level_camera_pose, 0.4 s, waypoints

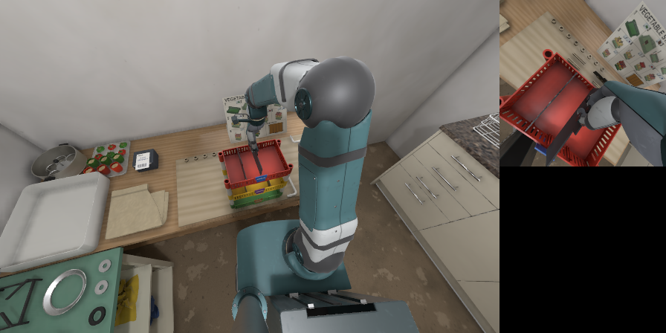R 21 581 441, 16 76 -64, -17 66 74, 0, tips 20 56 114, 20 42 64, 5 43 112. Base. Head -4 58. Camera 935, 0 84 54, 100 0 0
R505645360516576436483566574000t500500500i500500500m500500500 B500500500 E500500

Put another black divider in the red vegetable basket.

R505646361516576437483565574000t491501499i500499501m500499500
